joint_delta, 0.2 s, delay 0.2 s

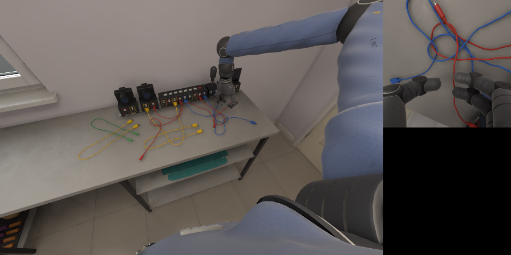R joints 107 50 -124 98 -76 1 111, 760 -475 83, -2 -17 -99, 91 41 -9, 21, tips 0 -22 159, 15 21 160, -15 21 160. Torso joints 758. Base. Head -19 49. Camera 132 -33 710, 62 -21 -76, -32 -95 0

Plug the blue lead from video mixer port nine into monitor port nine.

R512603503539471500836499t500500500i500500500m500500500 B500500500
